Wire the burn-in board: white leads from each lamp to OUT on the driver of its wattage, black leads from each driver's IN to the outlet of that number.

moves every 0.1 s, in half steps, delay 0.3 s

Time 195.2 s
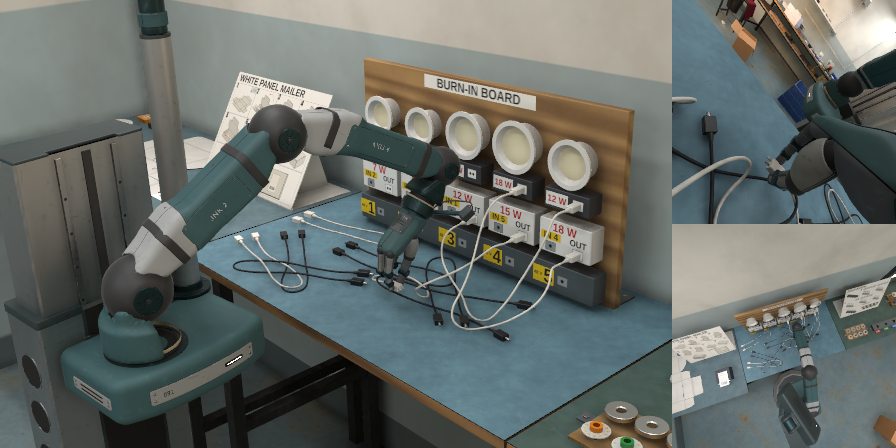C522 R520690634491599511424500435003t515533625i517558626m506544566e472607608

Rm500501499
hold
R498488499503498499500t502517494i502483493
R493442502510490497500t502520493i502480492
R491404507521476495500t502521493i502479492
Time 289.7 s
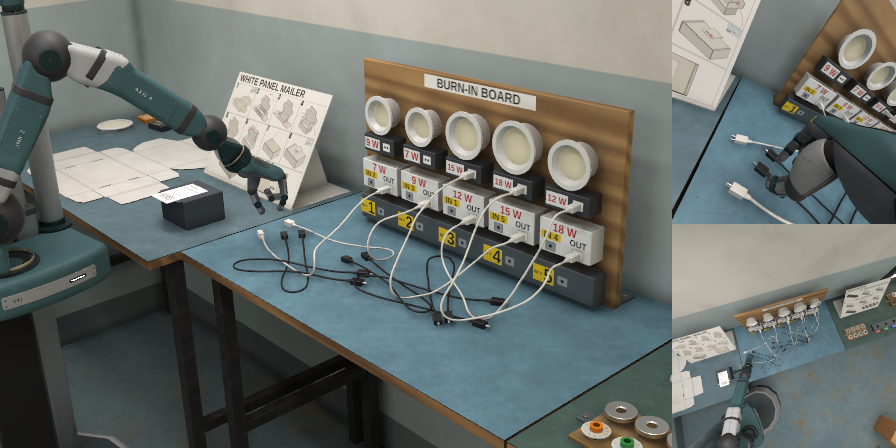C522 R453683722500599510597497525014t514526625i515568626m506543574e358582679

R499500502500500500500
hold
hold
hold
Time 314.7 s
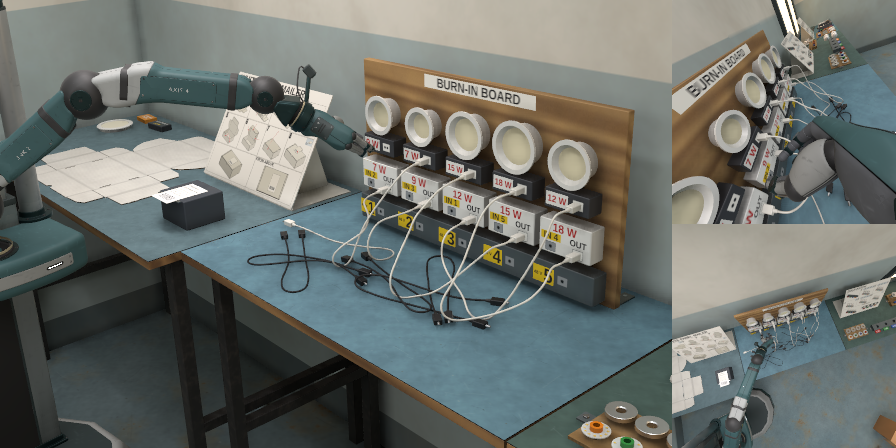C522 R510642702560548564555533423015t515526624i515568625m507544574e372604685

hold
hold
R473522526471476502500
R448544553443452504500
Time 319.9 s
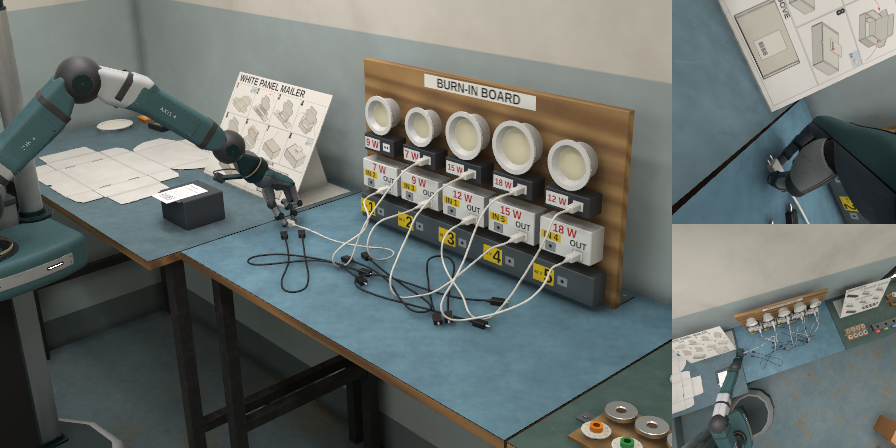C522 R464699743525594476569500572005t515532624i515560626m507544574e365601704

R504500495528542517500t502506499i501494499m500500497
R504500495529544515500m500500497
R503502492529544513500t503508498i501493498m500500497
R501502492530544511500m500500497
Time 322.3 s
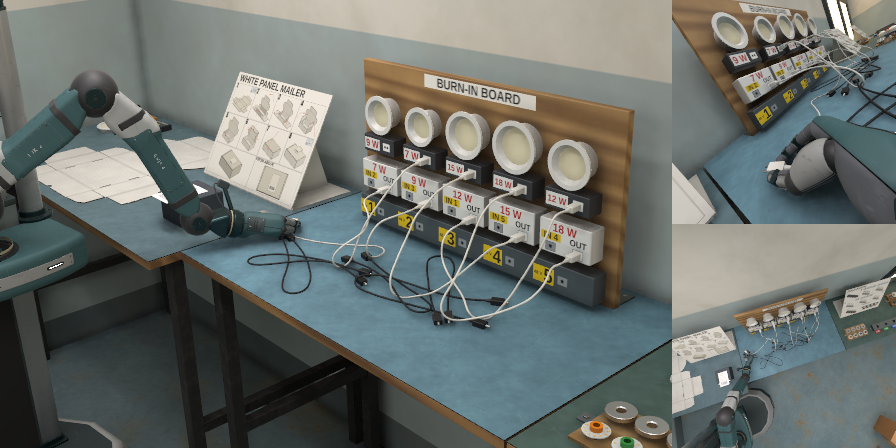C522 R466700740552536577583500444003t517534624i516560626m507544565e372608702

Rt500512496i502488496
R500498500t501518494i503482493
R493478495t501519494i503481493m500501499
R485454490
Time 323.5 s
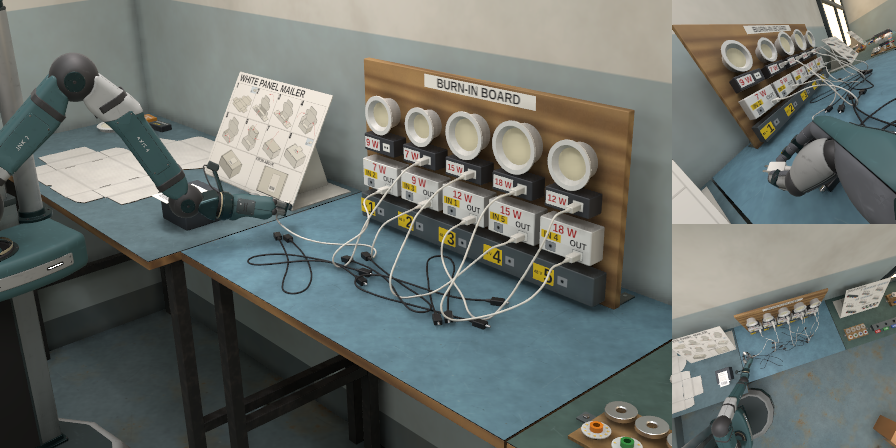C522 R462688737553536577582500443004t515534624i516560626m507545563e364598698

hold
hold
hold
hold
R506494496
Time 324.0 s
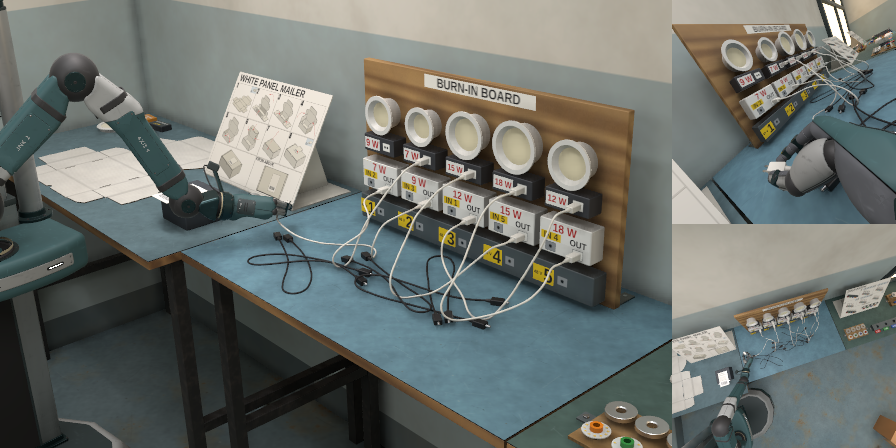C522 R462688737553536577582500443004t515534624i516560626m507545563e364598698

R534466478495504502500
R564434460490508505500
R581416449489508507500t501510497i501490497
R585414444488508508500t501512497i501488496
R585414444488508508500t501514496i502487496
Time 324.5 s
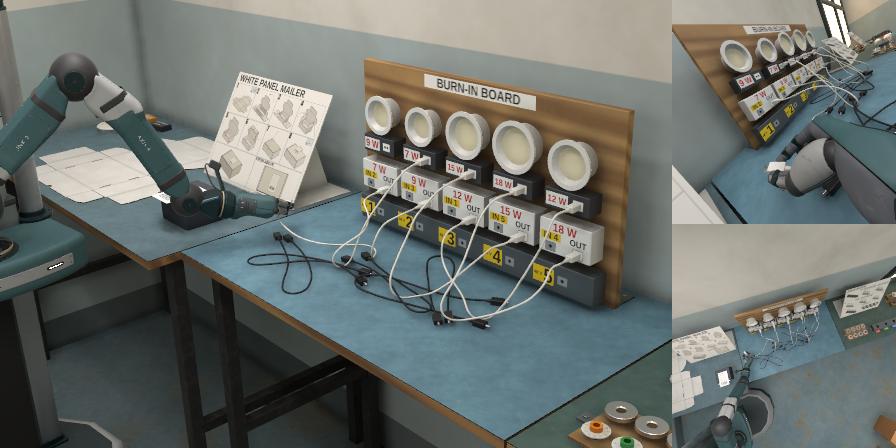C522 R464686736553537576582500442004t515534624i516560626m507545563e363597697

R584412441488508508500t501515495i502485495
R584414441488508508500t502517494i503483494
R585416442488506508500t502518494i504481493
R584422446488506508500i503481493
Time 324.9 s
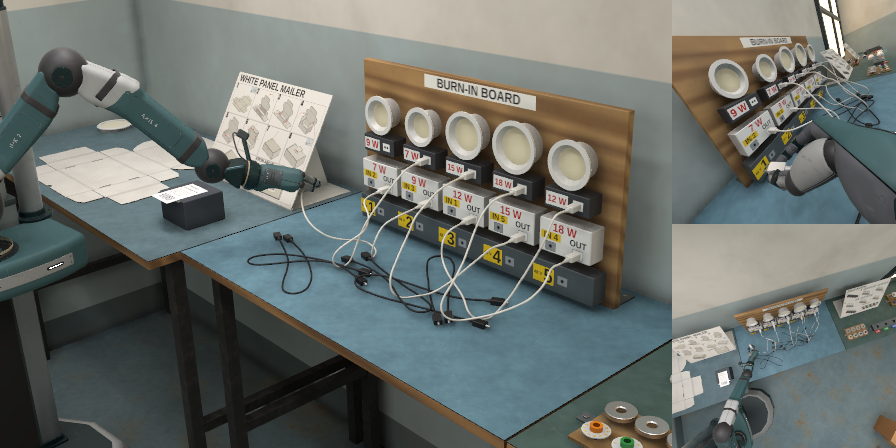C522 R482669725555546569578499438003t515534624i516560626m507545563e361594692

R582434458491504507500
R573466482494500504500
R560498510497498503500
R546518526497496501500
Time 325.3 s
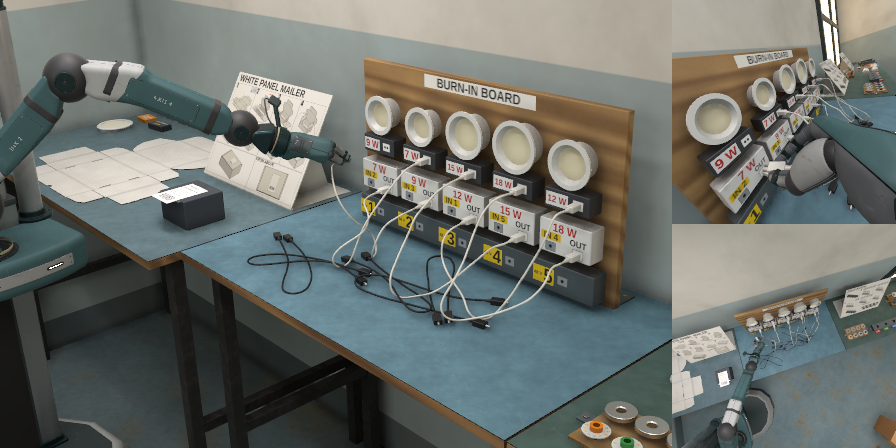C522 R499652715555555563576499435003t516534624i517560626m507545563e365597689

R535520528
R528514523501498498500t501516495i503484494
R522506517t501510497i502490497
R512500509t500508497i501491497
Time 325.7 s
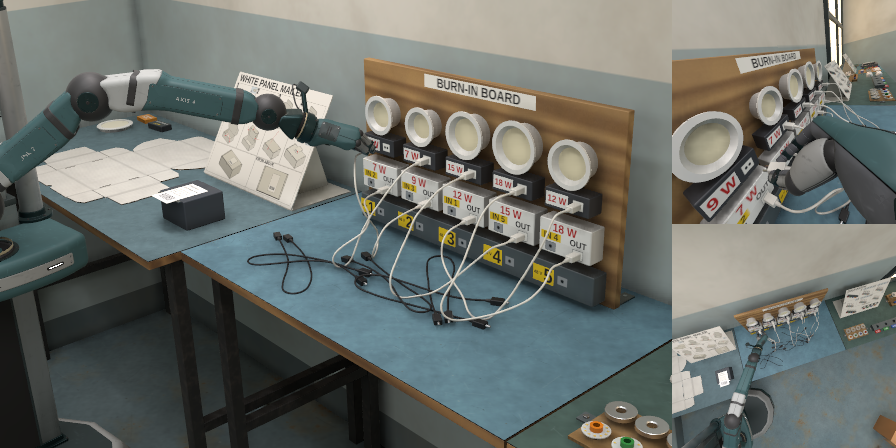C522 R512649715552559562576499436003t516534624i516560626m507545563e374608689

R503498503501500498500
Ri501491497
R500500500t501510498
hold
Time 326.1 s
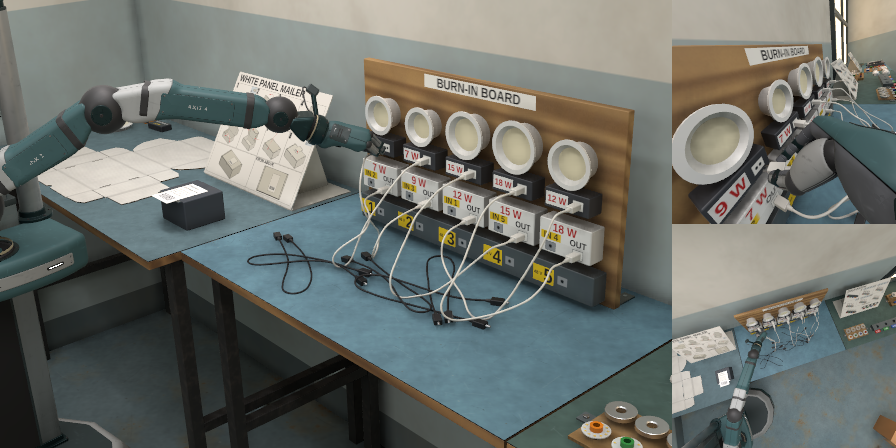C522 R516651719552558563577499437004t515534624i516560626m507545563e378614691

hold
hold
hold
hold
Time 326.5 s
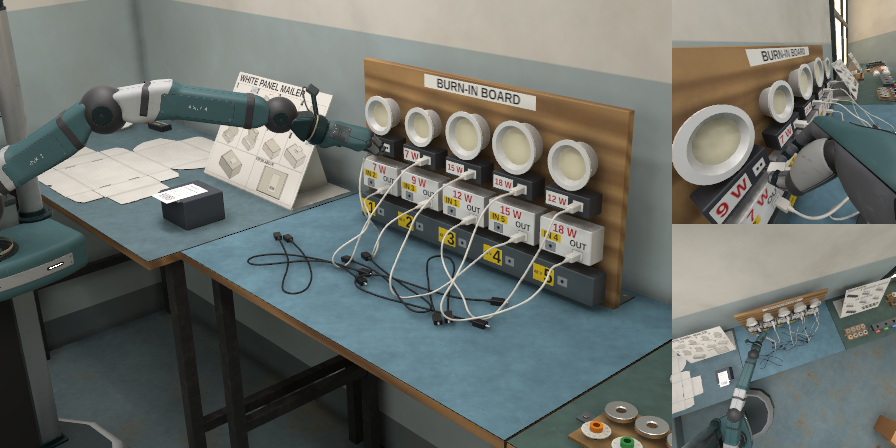C522 R516651719552558563577499437004t515533625i516560626m507545563e378614691

R506498502495498502500
R511498506492496505500
R511498506492496504500
R505500504
R503498503
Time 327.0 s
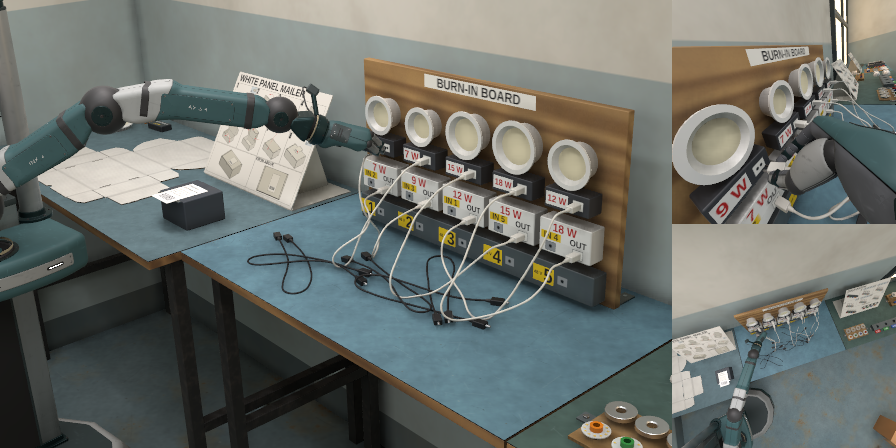C522 R516651719552558563577499437004t515534625i516560626m507545563e379615691

R503500503500500500500
R505500504
R503498503
R503498503500500500500
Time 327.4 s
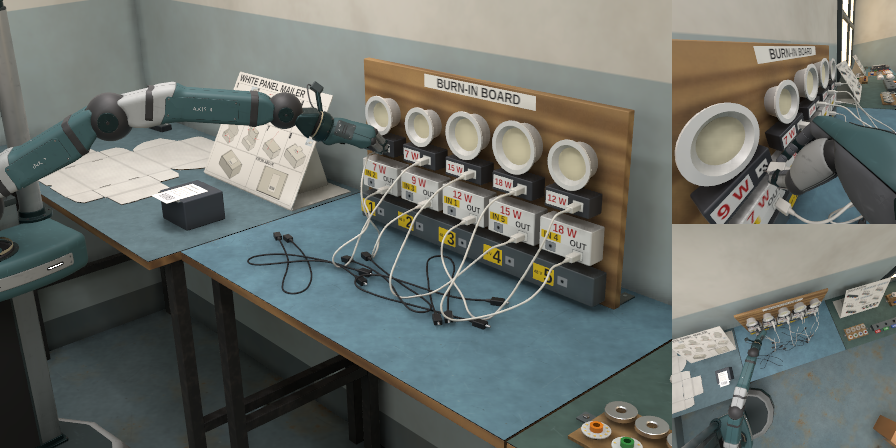C522 R518651720549562561579498439004t515534625i516560626m507545563e381618692

R503500503t501510497
R503502503t501512496i502489496
Rt502514495i502487495
Rt502516495i502485495
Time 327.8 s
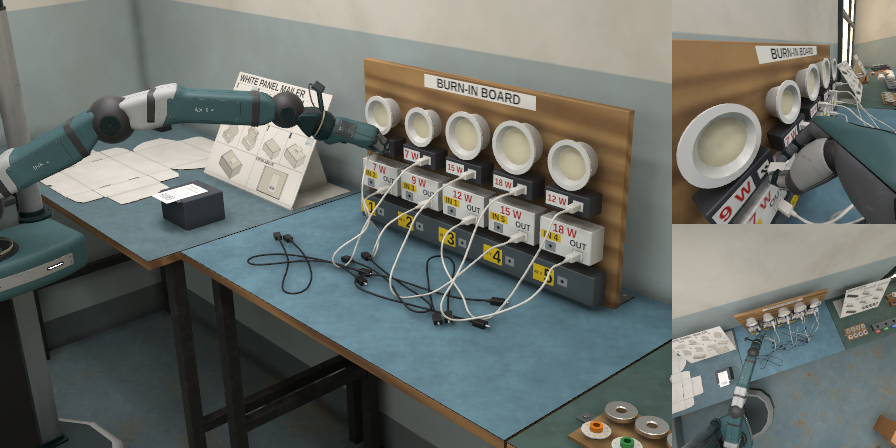C522 R519651721549562561579498439004t515534625i516560626m507545563e382619692

Rt503518494i503484495
Rt503519493i503482494
Ri503482493
hold
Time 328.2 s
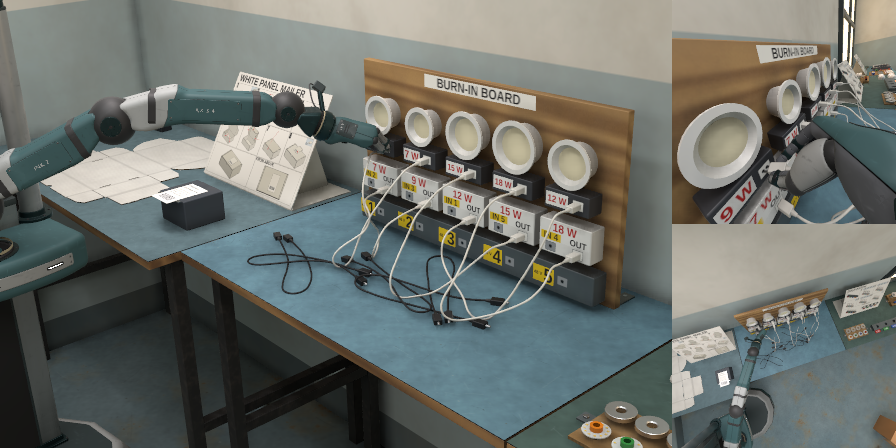C522 R519651721549562561579498439003t514534624i516559625m507545563e382620692

hold
R500502506t504527489i505475489
R496502511500498500500t505530486i506472486
R495502513t505531486i506471486
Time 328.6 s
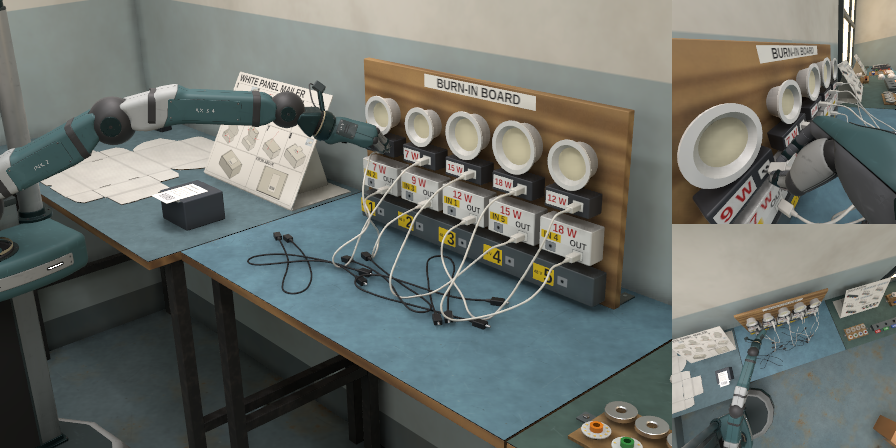C522 R519651721549562561579498439003t514534624i516559626m507545563e382620692

R494502515i506470485
R496502516500498500500t504529487
R496502518
R496502522
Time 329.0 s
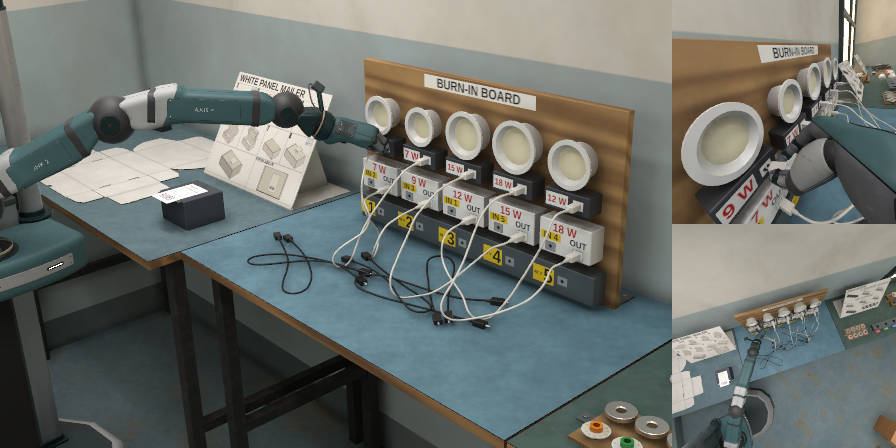C522 R519651722549562562579498439002t515536624i515560626m507545563e381619692

R495500524500496500500
R495502524
R496502522
Rt501527488
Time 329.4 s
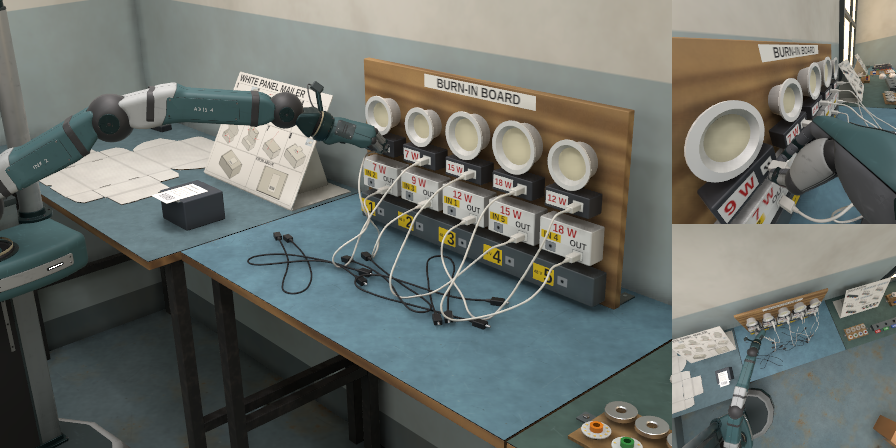C522 R518651722548562562580498439002t517536624i515561626m507545563e381618692

hold
hold
hold
hold
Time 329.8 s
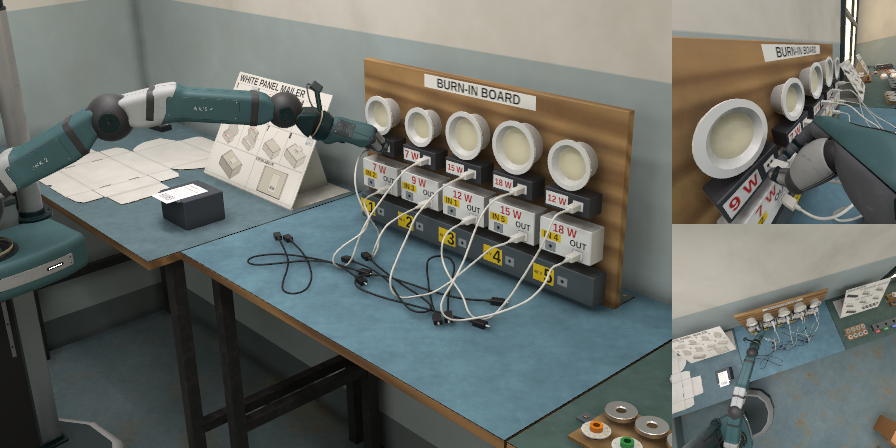C522 R518651723548562562580498440001t517537624i515562626m507545563e381618693

R497502518
hold
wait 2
Rt500526488i506467484
hold
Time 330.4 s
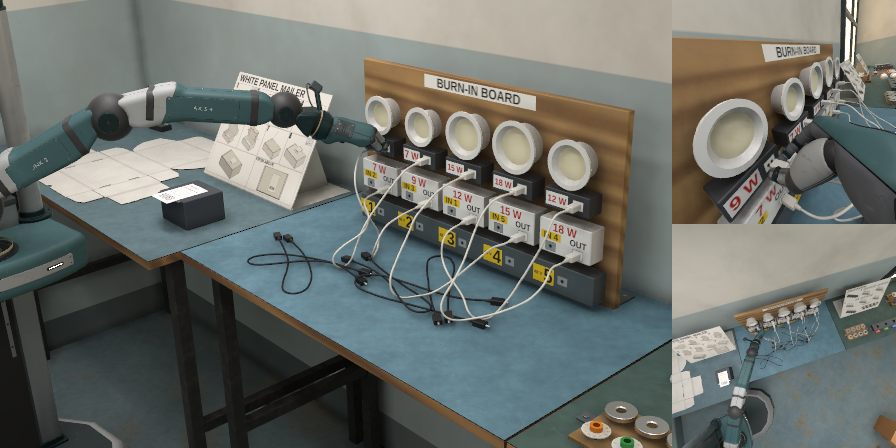C522 R518651723548562562580498440001t517537624i515562626m507545563e381618693

hold
hold
R502504524
R505506527
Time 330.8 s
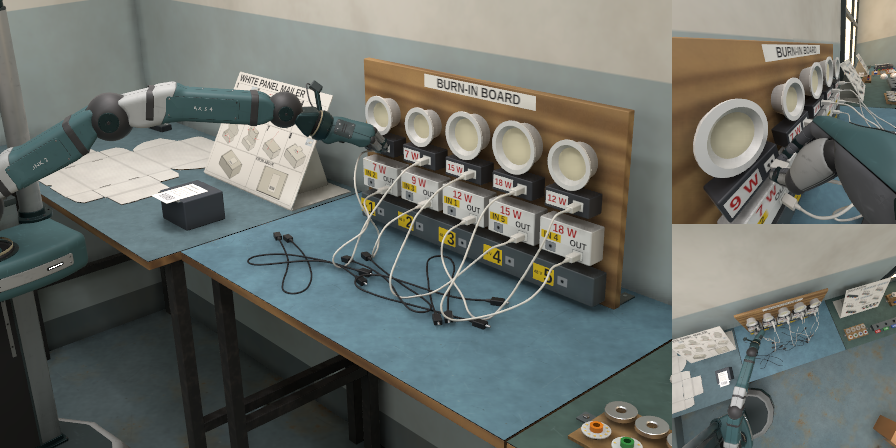C522 R518651723548562562580498440001t516537624i515562626m507545563e381618693

R506508530
R506506530t503527487
R504506529
R503506533498496499500
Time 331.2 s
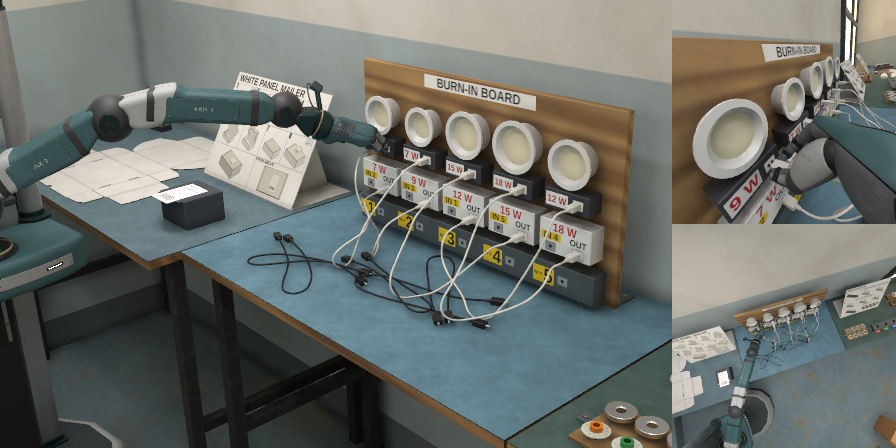C522 R518651723548562562580498440001t515537624i515562626m507545563e381619693

R505508532
R505508532
R506508534
hold
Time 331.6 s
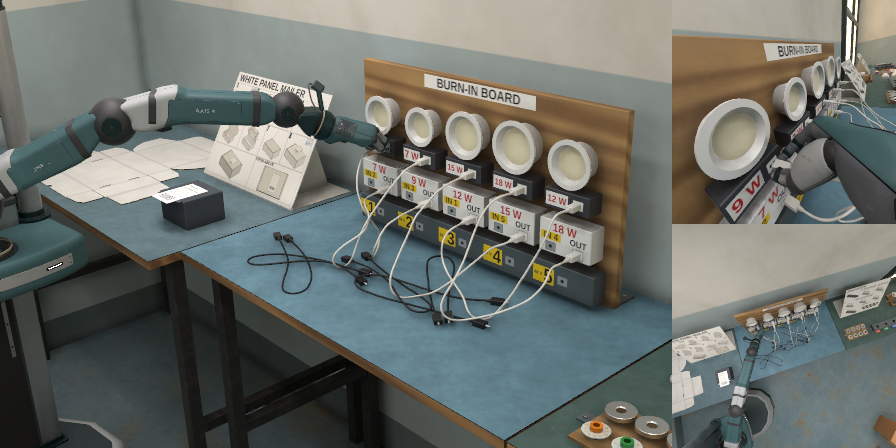C522 R519651724548562562580498440001t514539623i515563626m507545563e382621693

R506510536500496500500
hold
hold
hold
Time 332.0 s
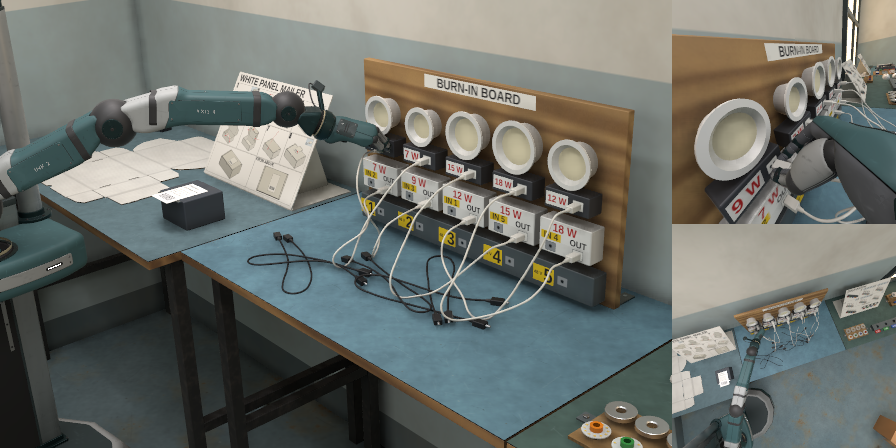C522 R519651724548562562580498440001t514538623i515563626m507545563e382622693

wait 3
R503508537
R501508539
R500508540
R499508542
R502510541
hold
R504510540
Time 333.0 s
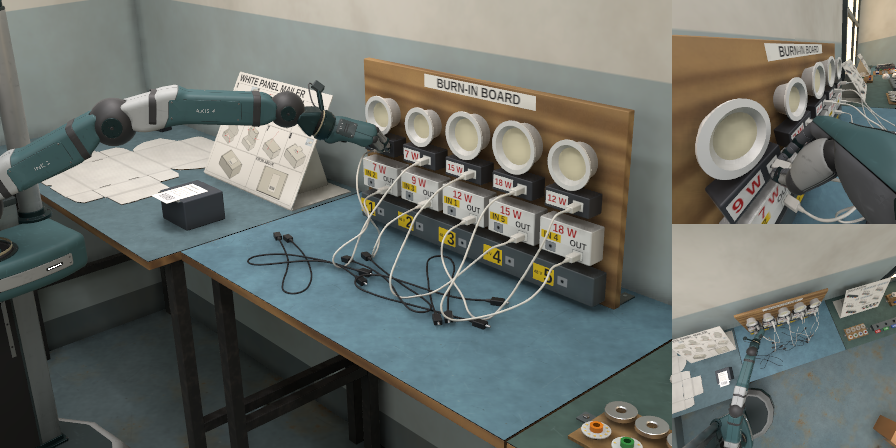C522 R519651724548562562580498440001t514539623i515564626m507545563e382621693

hold
R504508542
hold
R503508544
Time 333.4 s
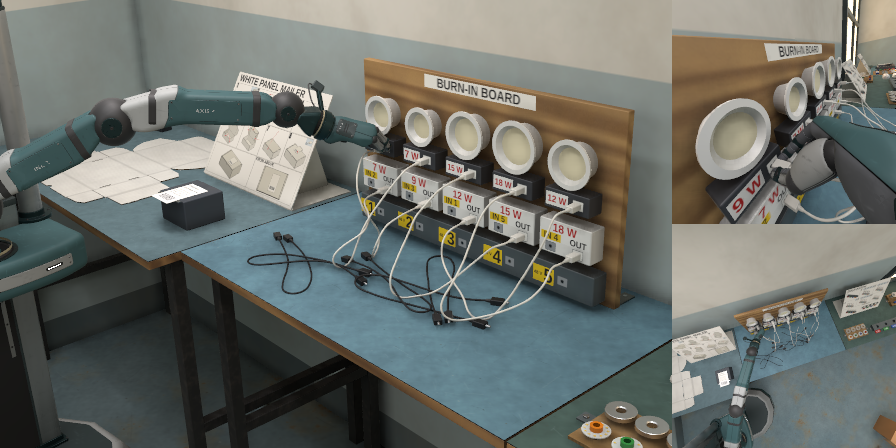C522 R519651724548562562580498440001t515539623i515564626m507545563e382621693

R502510546
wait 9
R502506524t502513495i503481494
R499500504499500502500t499500500i500499500
R493500495503504503500t500498500i500502500
R486502493511506506500t500496500i500504500
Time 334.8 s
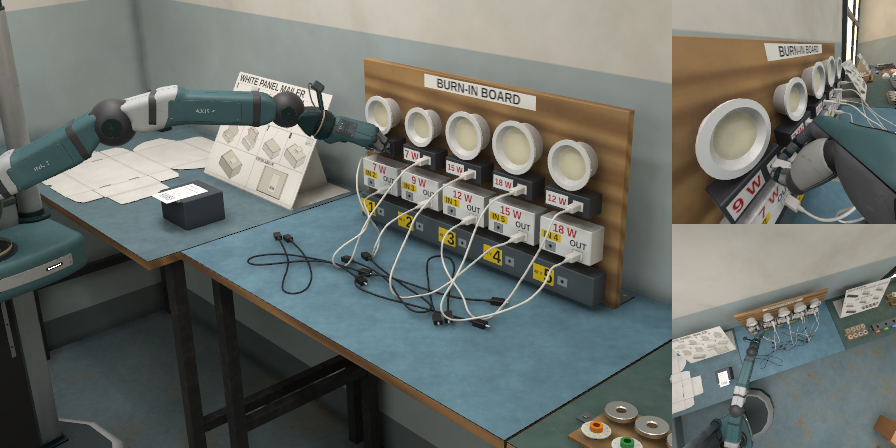C522 R519651724548562563580498440001t515539623i515564626m507545563e382621693

R485504490519514513500t500496500i500503500
R487504484527520520500i500501499
R491504484530524522500
R490504486530524522500t500497500i500498499m500499503
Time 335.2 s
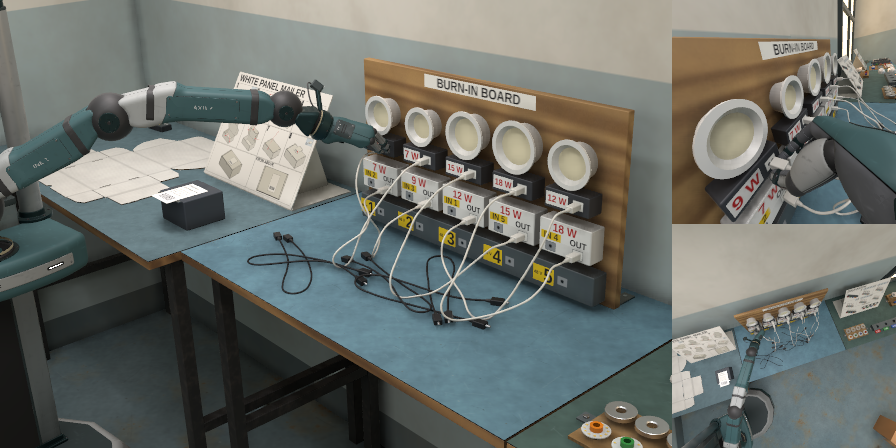C522 R517651723548560564578503438006t515536623i515569626m507545563e381618693

R489504490530524522500t500496501i500497500m500498507
R490504492528524521500t500496501m500498507
R493502495517516513500t501497501m500500506
R496502500m499500505
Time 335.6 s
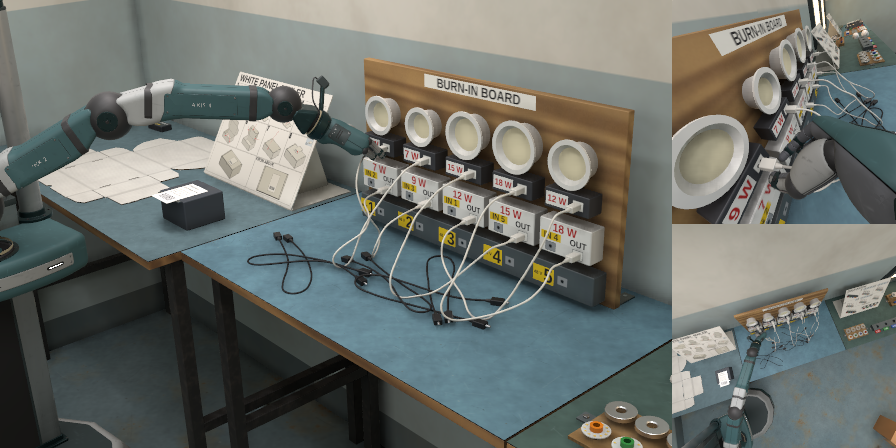C522 R515652720550554567564529429009t514532623i515568625m507545564e380617692

Rm499501503
R499500502500500500500t500499500m500500502
Rm500500502
Ri500499500m500500502
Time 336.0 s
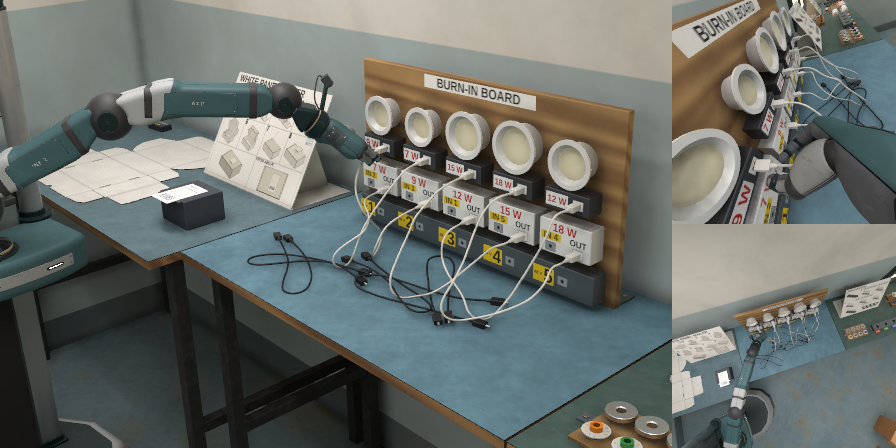C522 R514652719552551568555541427011t515529624i515566626m506543572e381618692

hold
Rm500501501
hold
Rm500500501
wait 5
Rm499500500
hold
Rm499500499
Rt500504500i500494500m500500499
hold
Rt500504500i501493500
Rt500504500
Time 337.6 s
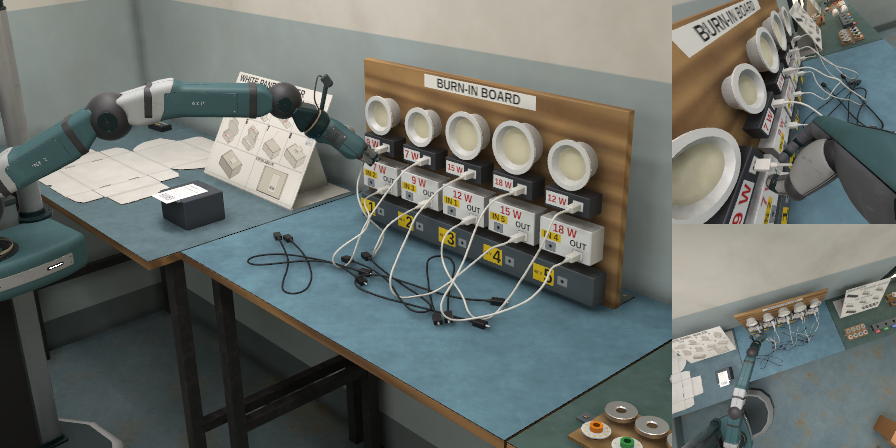C522 R514652719552551568555541427011t515528624i515565626m506544575e381618692

Rt500502500
Rt500505499i501493498
Rt500502500i500500499
hold
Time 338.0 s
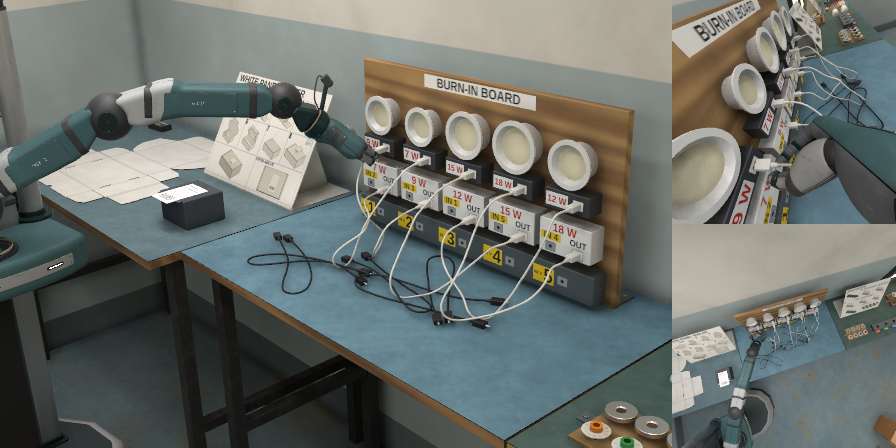C522 R514652719552551568555541427003t515533624i516558626m506543574e381618692

R500498500
R504498501m501500500
R505498504i499501501
R504498506
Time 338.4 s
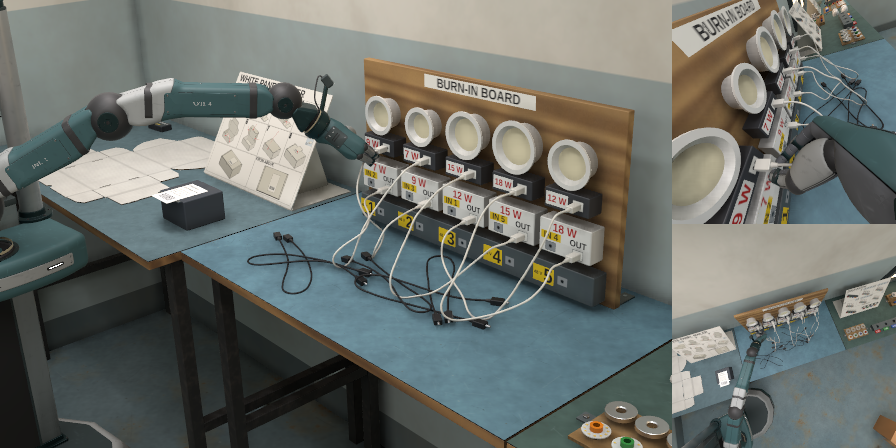C522 R514652719552551568555541427000t515536624i516557625m506543574e381618692

R502496507m500500501
R504498508500500500500i500499500
R505500508i500498499m499500500
R507500511500498500500
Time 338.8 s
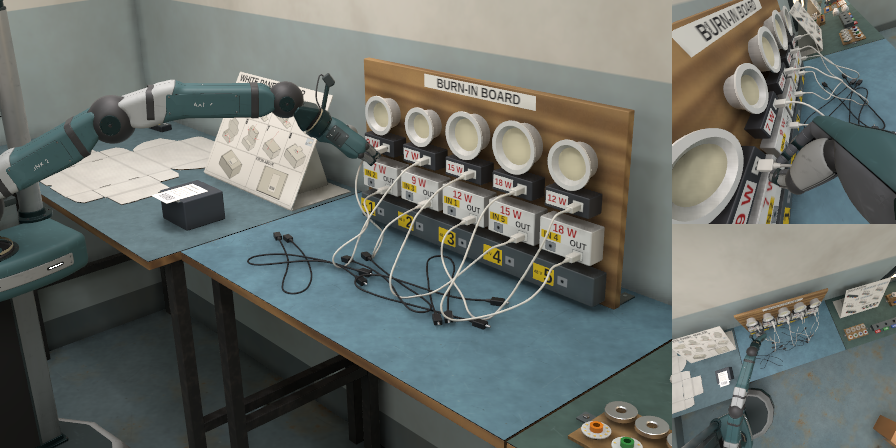C522 R515652720552551568555541427001t515536624i516559626m507543574e381619692

R507502511
R507502511i500498499
R508500514i500497499
R507500515
